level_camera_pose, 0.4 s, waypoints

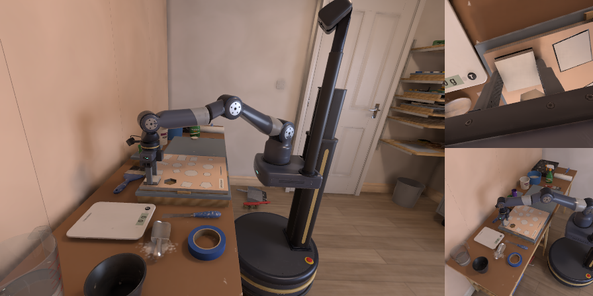R -249 397 714, 0 100 0, -2 0 100, 51. Base. Camera 484, 2 34 94, 100 -7 0
R438599428500600500498500600051 B500500500

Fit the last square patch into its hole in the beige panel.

R438601428500600500498500600045
